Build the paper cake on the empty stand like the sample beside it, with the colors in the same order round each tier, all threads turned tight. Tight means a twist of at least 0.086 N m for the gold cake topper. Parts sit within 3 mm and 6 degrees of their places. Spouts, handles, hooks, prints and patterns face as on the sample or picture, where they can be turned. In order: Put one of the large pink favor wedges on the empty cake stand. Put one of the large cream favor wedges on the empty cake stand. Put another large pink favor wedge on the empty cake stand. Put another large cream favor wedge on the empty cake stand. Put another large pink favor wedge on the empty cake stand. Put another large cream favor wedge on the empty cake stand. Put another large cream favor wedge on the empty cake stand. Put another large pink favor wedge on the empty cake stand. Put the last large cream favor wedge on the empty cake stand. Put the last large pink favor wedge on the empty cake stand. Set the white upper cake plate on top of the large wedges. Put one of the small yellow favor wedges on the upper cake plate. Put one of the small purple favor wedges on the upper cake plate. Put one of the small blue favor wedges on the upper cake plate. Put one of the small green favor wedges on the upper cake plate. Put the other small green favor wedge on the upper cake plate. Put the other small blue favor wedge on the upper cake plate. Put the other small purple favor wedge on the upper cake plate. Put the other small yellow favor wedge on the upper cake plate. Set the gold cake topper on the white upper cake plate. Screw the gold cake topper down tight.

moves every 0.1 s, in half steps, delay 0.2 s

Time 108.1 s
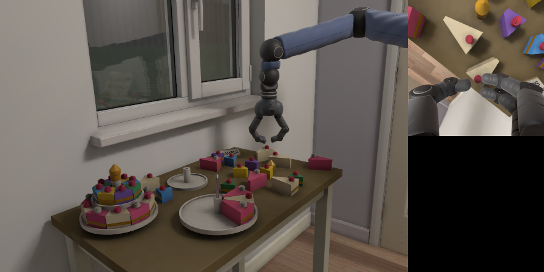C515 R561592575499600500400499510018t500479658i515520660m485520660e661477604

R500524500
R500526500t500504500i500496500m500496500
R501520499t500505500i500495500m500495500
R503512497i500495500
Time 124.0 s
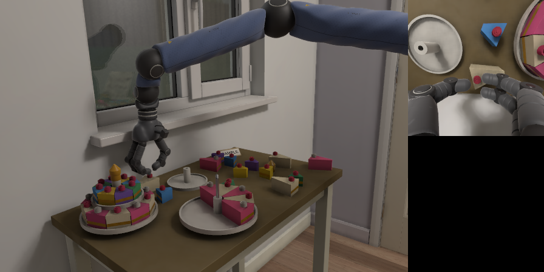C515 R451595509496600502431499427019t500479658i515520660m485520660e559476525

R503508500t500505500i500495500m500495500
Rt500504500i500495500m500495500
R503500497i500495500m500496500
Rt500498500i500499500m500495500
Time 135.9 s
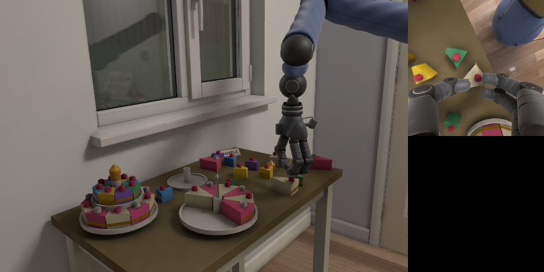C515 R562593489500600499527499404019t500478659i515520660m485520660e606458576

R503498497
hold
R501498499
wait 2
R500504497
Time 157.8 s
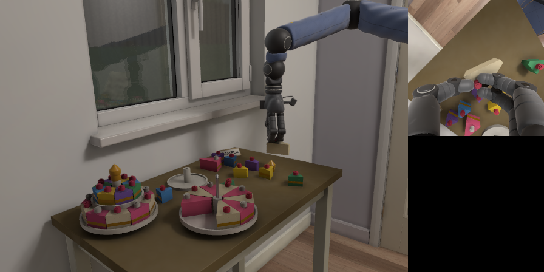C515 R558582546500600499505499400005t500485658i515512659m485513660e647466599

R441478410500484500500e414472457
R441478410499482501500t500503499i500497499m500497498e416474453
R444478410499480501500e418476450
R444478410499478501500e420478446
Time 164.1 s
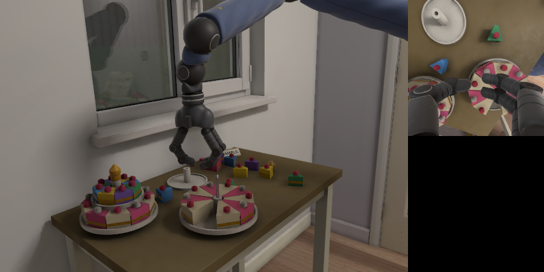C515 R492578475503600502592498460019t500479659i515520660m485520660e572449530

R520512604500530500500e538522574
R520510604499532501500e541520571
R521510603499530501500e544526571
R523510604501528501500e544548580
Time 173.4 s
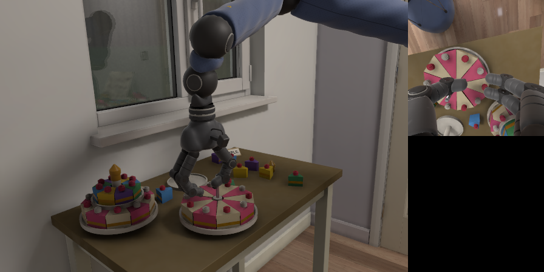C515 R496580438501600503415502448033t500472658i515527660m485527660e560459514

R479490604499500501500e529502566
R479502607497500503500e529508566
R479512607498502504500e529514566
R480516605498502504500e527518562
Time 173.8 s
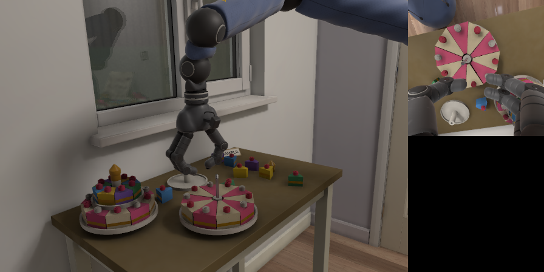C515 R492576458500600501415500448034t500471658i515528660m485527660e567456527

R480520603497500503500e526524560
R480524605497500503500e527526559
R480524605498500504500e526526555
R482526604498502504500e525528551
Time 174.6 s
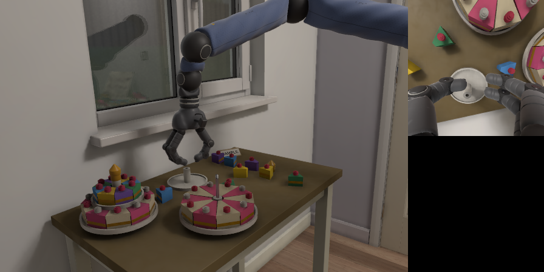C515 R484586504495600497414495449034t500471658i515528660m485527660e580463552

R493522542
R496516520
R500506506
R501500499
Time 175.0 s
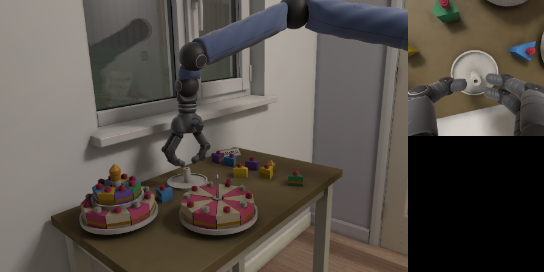C515 R481593518495600497414494449034t500471658i515528660m485527660e582468557

R503498497499500501500
hold
hold
hold
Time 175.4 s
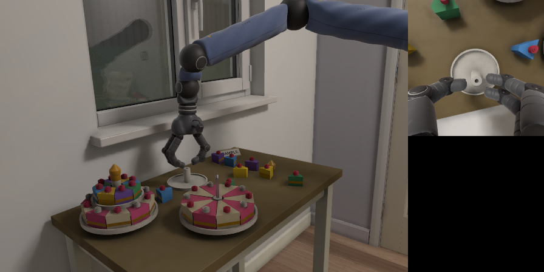C515 R481594518494600496414493449034t500471658i515528660m485527660e582469558

hold
hold
R502494496
hold
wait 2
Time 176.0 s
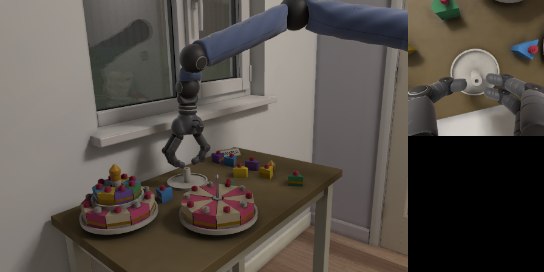C515 R481593518494600496414493449034t500471658i515528660m485527660e582469558

R501506499
R500518500
R499530499
R500536497t500505500i500496500m500496500
R503528497t500506500i500495500m500495500
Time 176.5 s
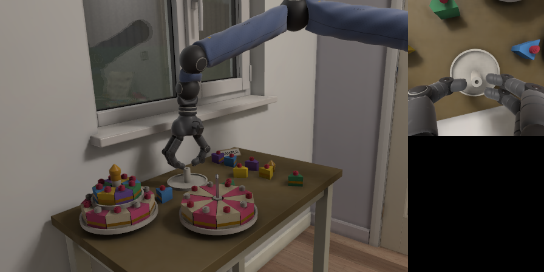C515 R481596518494600496414493449034t500471658i515528660m485527660e581471558

R501514499i500495500m500495500e493510495
Rt500503500i500495500m500495500
R503498497t500502500i500495500m500495500
Rt500502500i500495500m500495500
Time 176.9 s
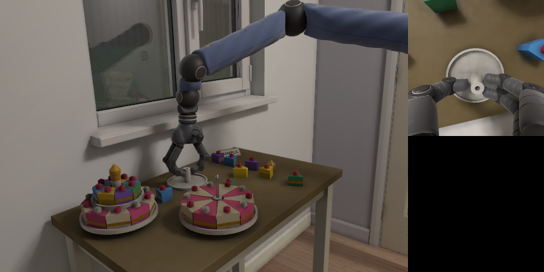C515 R481602518494600496414493449024t500476658i515523660m485523660e581473558

Rt500503500i500495500m500495500
Rt500504500i500495500m500495500
Rt500504500i500495500m500495500
Rt500499500i500499500m500499500
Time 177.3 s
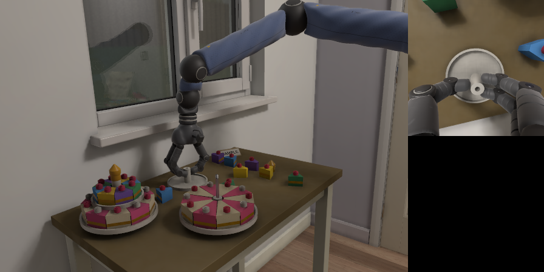C515 R481602518494600496414493449015t500479659i515517660m485517660e581473557

Rt500502498i500498498m500498498
R501496499t500505496i500496497m500496497
R501486499t500507496i500495497m500495497
R502472496
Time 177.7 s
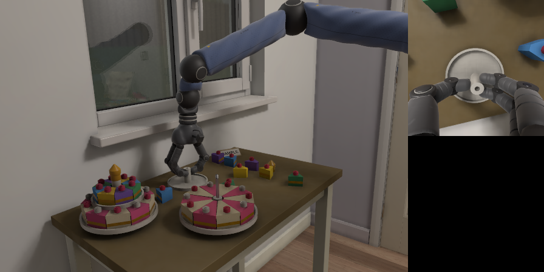C515 R481602518494600496414493449013t500480658i515515660m485515660e581473557

R505452487t500504499i500496499
R509434475
R517424451500498500500t500505498i500495498e505458487
R527422432501496499500t500506498m500495498
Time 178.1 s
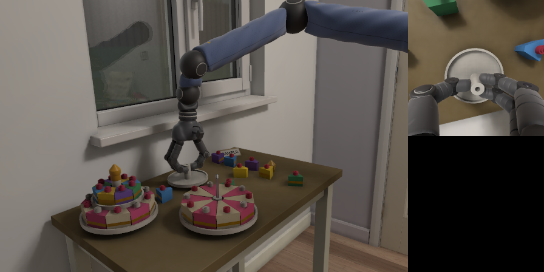C515 R481597517494600496414493449012t500481658i515515660m485515660e582471558

R532428416501496499500t500507497i500494497m500494498
R533438409500494500500
R536448404500492500500m500494497
R538452402499492499500e488470470
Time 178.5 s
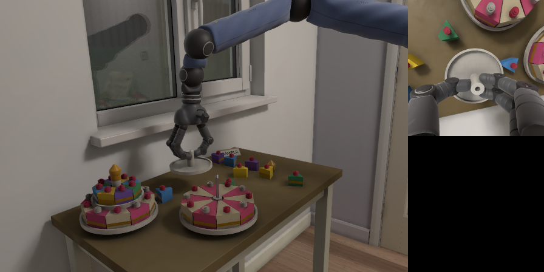C515 R486582504494600497415493447011t500481658i515515660m485515660e583461555

R538456400500492497500
R538456400499492499500
R538462397499492499500
R538466400500492500500e482480460
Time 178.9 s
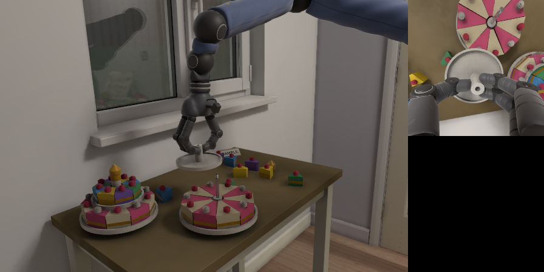C515 R493572484494600496418493443011t500481658i515515660m485515660e582454549

R536474404500494500500e481480455
R535482411499494499500
R527498432
R517514454
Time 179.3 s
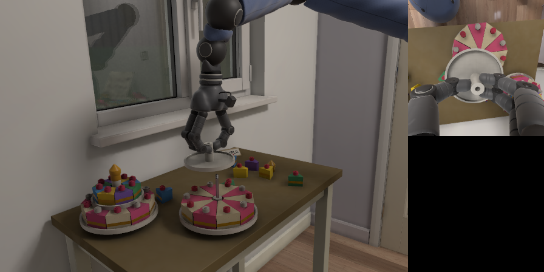C515 R500565463494600496421493439011t500481658i515515660m485515660e578449541

R508518476
R505514490
R503506497
R503502497
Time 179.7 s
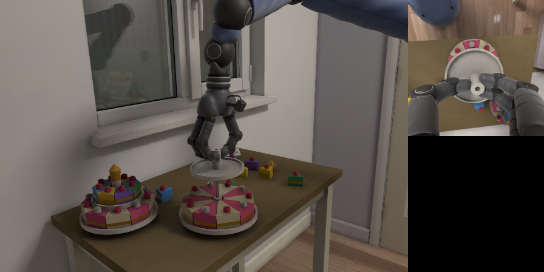C515 R504567452495600496422493437011t500481658i515515660m485515660e575450536

hold
hold
hold
hold
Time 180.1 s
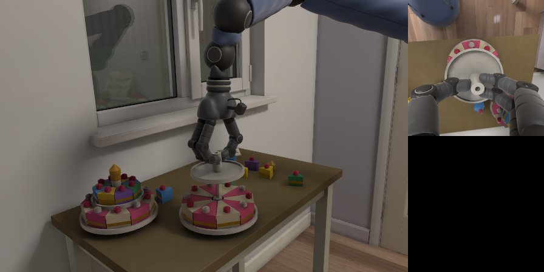C515 R504568452495600495422493437011t500481658i515515660m485515660e574451537

hold
R503498500
hold
hold
R500496497
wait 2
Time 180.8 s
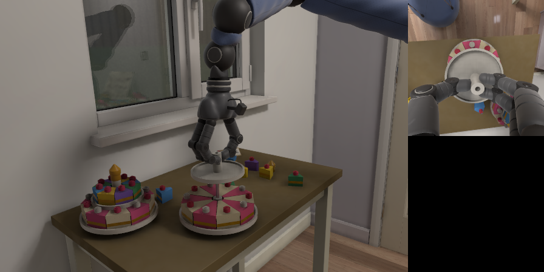C515 R504569452495600495422493437011t500481658i515515660m485515660e574451537

R503498497498500504500
R502500496497500506500
R501500499496500504500
hold
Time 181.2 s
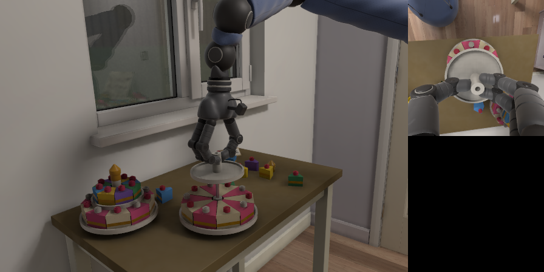C515 R504569452493600494423491437011t500481658i515515660m485515660e575452539

hold
hold
hold
hold
hold
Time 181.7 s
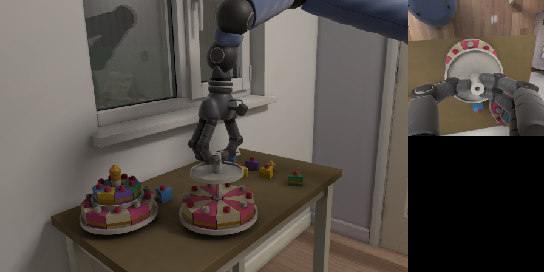C515 R504569452492599493423489437011t500481658i515515660m485515660e575453540

R502498496
hold
R502500496
R500500497
R501502499
R501502499
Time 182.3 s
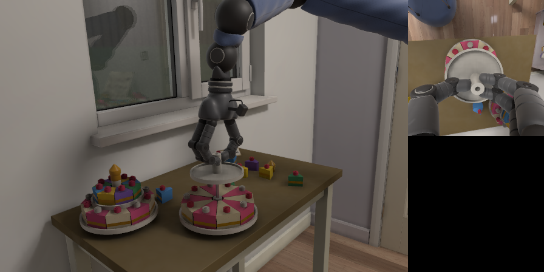C515 R504569452492599493423489437011t500481658i515515660m485515660e575453540

R503504497
Re496500496
hold
hold
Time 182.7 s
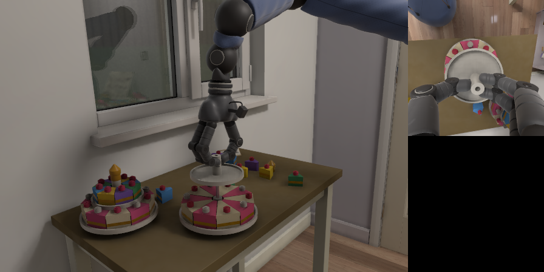C515 R504570452492599493423489437011t500481658i515515660m485515660e575454540

R501504499
R501512499
R500524497
R500534497e489520497
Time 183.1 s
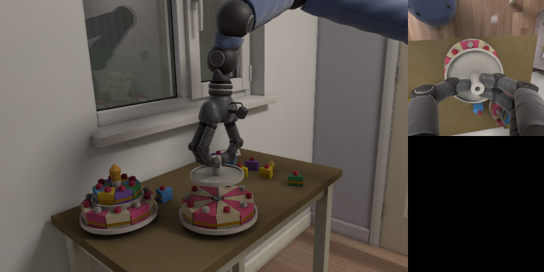C515 R504572452492599493423489437011t500481658i515515660m485515660e575454540

R501540499
R503538497
R503534497
R501528499t500504498i500495497m500495497
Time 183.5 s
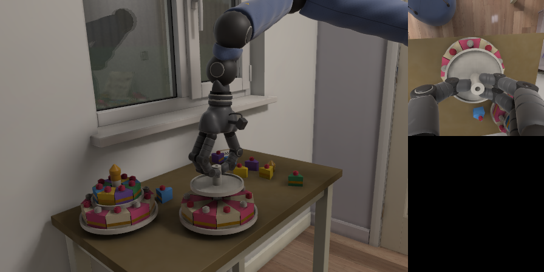C515 R504579452492599493423490437011t500481658i515515660m485515660e572459539

R501518499t500501499i500498499m500498499
R501510499t500499500i500501500m500501500
Rt500498500i500502500m500503500
Rt500497500i500504500m500504500
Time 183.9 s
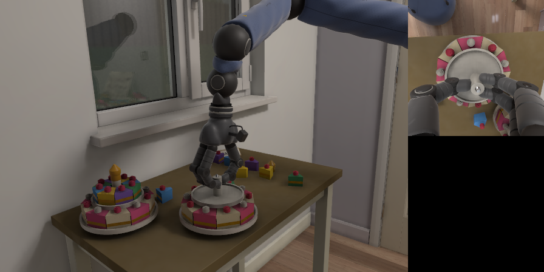C515 R504585452492599493423490437011t500481658i515515660m485515660e571462539

Rt500496500i500505500m500504500
Ri500506500m500506500
Rm500504500
hold
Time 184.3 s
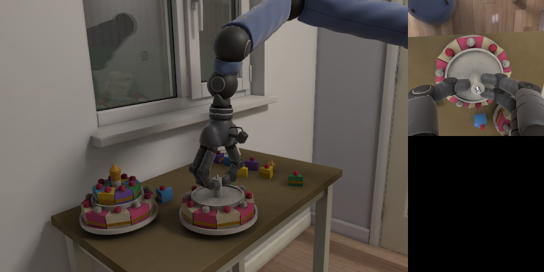C515 R504586452492599493423489437019t500477658i515518660m485519660e571462539

hold
hold
R502492496
R502482496
R501468499t500502500i500499500m500499500
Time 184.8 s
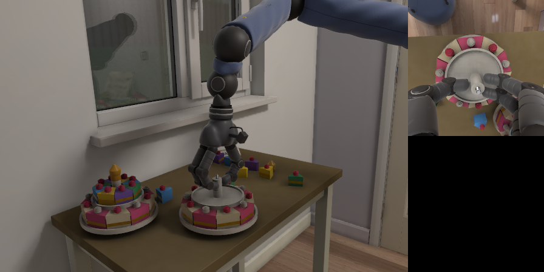C515 R504586452492599493423489437024t500476658i515523660m485522660e571462539

R501454501t500505499i500497499m500497499e510474499
R505450509t500502500i500499500m500499500
R510460526501498499500t500503499i500497499m500497499
R516476550501494499500t500505498i500496498m500496498
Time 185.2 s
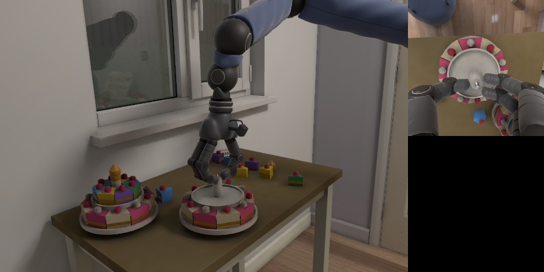C515 R504580452492599493423489437021t500478658i515522660m485522660e573458540

R523490574501490499500t500499501i500499500m500499500e542496557
R528502592501486499500m500501501e550498566
R529510599501480499500e551504567
R529514599503476497500e550508563
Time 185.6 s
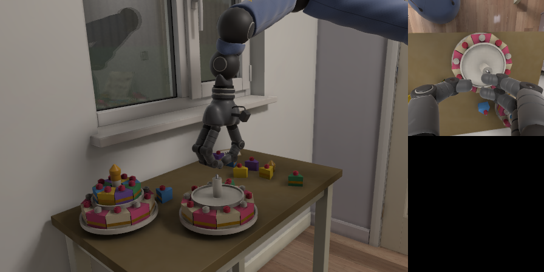C515 R507575462493600493425490434014t500482657i515519659m485518659e580455547

R529518599503470497500e549510559
R529522599503466497500e547510554
R529522599504464499500e545508548
R530524597506464497500e544508544
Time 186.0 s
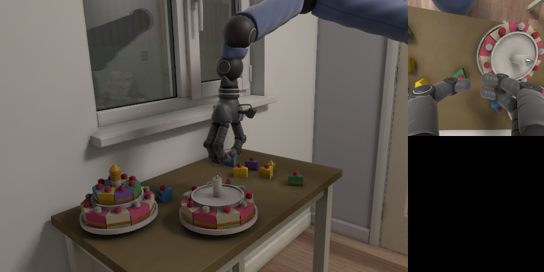C515 R513578484495600493438491422019t500478659i515520660m485520660e591455561

R530524597506464497500e544508541
R529526596506466497500
R527528594504468499500e545538551
R525530589504474499500e545548554
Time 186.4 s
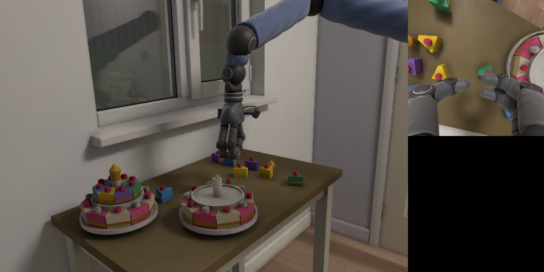C515 R520584505498600494461494408019t500478659i515520660m485520660e602457571

R524532576503480500500
R516526553503486500500
R510520532503490500500
R505512512503494500500
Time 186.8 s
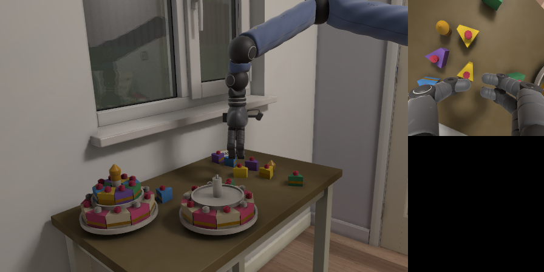C515 R526592526500600496481496402019t500478659i515520660m485520660e612465582

R503506503
hold
hold
hold
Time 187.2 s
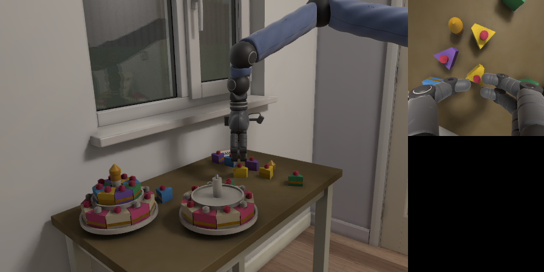C515 R527594529500600497485497401019t500478659i515520660m485520660e613466583

hold
hold
hold
R502496496
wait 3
R500504497
R500512497
R500522497
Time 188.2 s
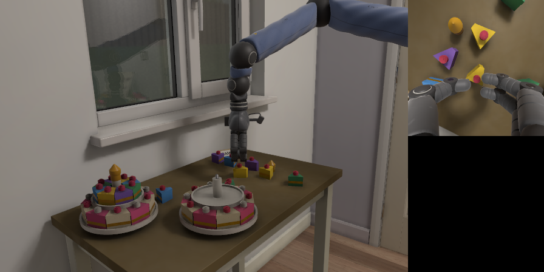C515 R527594529500600497485497401019t500478659i515520660m485520660e613466583

R500524497t500505500i500496500m500496500
R501518499t500506500i500495500m500495500
R501510499m500495500
Rt500504500i500495500m500495500
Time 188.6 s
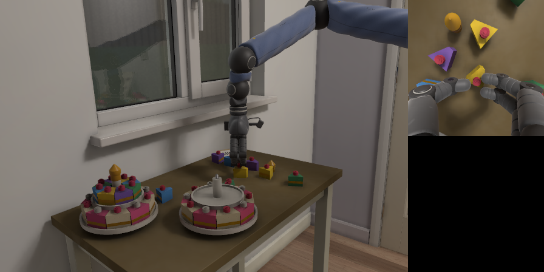C515 R527599529500600497485497401017t500479659i515519660m485519660e611468583

Rt500503500i500495500m500495500
Rt500498500i500501500m500495500
Rt500500499i500500499m500499499
Rt500502498i500498499
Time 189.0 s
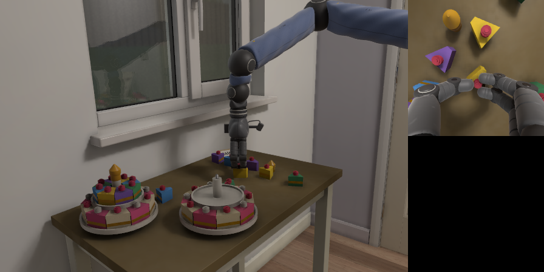C515 R527601529500600497485497401006t500484659i515514660m485513661e611469583

Rt500504498i500497499m500500499
Rm500499499
R503488497m500498499
R502476496m500497499e499490496
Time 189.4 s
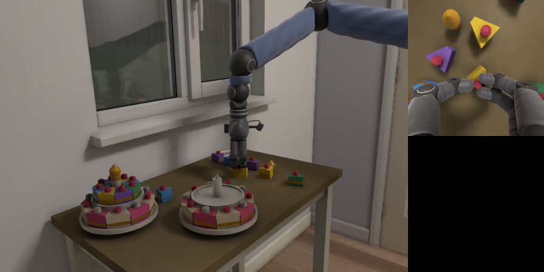C515 R527601529500600497485497401006t500484658i515513660m485513660e611469583

R499460490500502500500i500497499e502476493
R496446481500504500500t500503499e499476490
R491442467501510501500e492476486
R489446453501520499500e482478481
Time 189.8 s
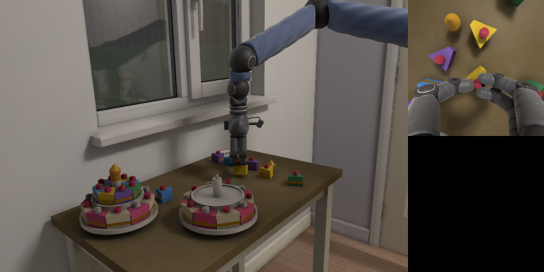C515 R526596528500600497484497401005t500485658i515513660m485512660e612466582

R485452443501528499500
R483458440500534500500
R484466436500536500500t500504498i500496498
R486470434500538500500m500497498
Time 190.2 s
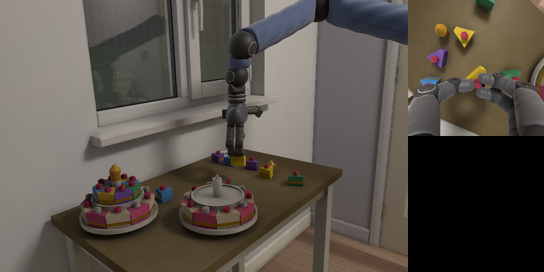C515 R523584518499600498468498405005t500485658i515513660m485512660e607460577

R483472431500540500500e463492469
R481474433500540500500t500504498e463492466
R482476430500538500500m500497499e462496465
R483480431500538500500e462500465
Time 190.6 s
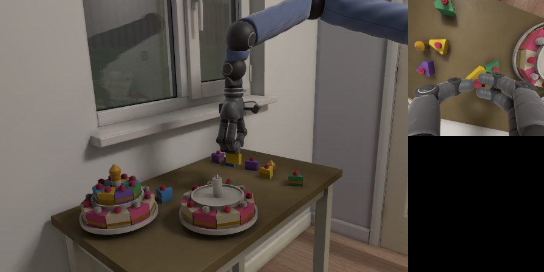C515 R520579506499600498445498416004t500485658i515513660m485512659e601459572

R483480431499538501500e462500465
R483482431499538501500e462504465
R482482430499538501500e461492455
R482482430500538500500e464472443
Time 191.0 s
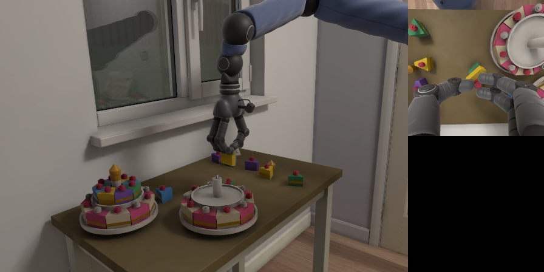C515 R515575490498600499422498438004t500485658i515513660m485511660e591457561

R482482427500538500500e464474443
R483486429500538500500e462494450
R483492434499534501500e463506458
R484498441499530501500e468510462
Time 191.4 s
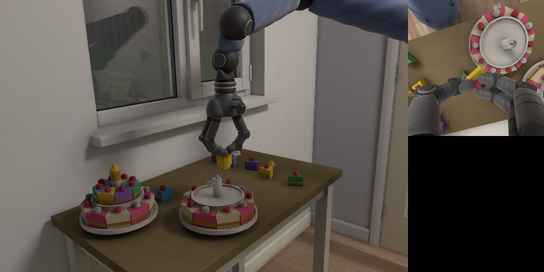C515 R510571475498600499407498462004t500485658i515513660m485511660e582452549

R490504457499520501500
R495506474499512501500
R499504490
hold
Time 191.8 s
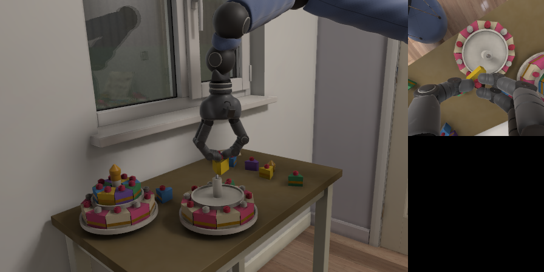C515 R507572465498600499402497480004t500485658i515513660m485511660e578453544

R503498497500500500500
hold
hold
hold
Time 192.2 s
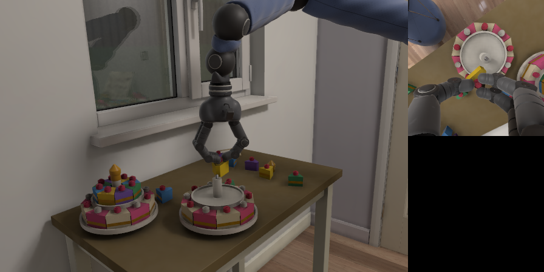C515 R507573464497600499402497482004t500485658i515513660m485511660e577454543

R501506499
R503516497500500503500
R502530493
R502538490500498503500
R502534490
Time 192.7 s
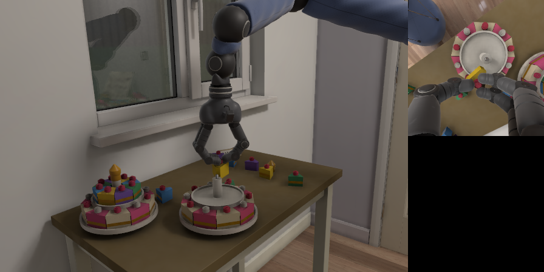C515 R507575464496600499402496482004t500485658i515513660m485511660e576457544

R502524493m500498499
R502514496t500501500i500499500m500499500
R503510497t500499500i500501500m500501500
Rt500498500i500502500m500502500
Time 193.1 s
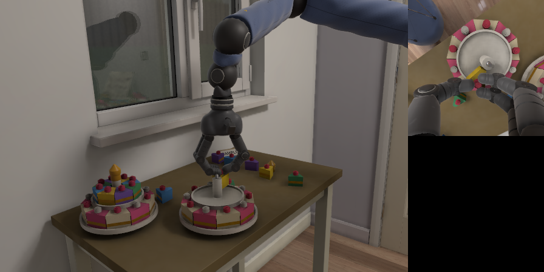C515 R507582463496600499402495481004t500485658i515513660m485511660e575460544

Rt500497500i500503500m500504500
R500496497t500496500i500504500m500504500
Ri500504500m500504500
hold
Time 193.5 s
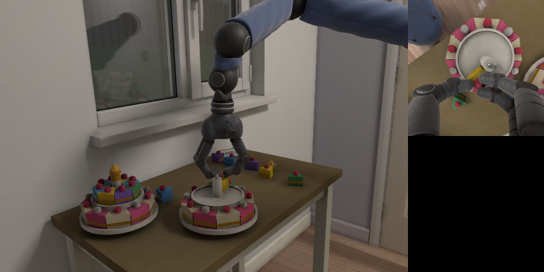C515 R507583463495600499402495481008t500483659i515515660m485513660e574461544

Rm500502500
hold
R501492499m500501500
R501482499e503488497
R504470502t500498500i500502500m500502500
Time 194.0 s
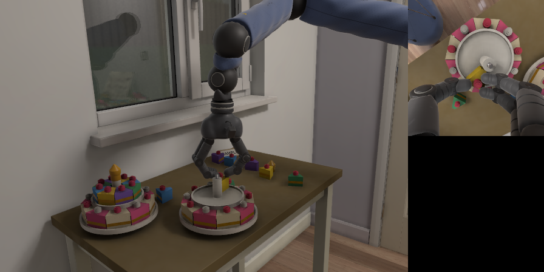C515 R507583463495600499402495481015t500480659i515518660m485518660e574461544

R508462512
R516466532500498500500t500499500i500501500
R525476559500494500500
R532490579500488500500e550498563
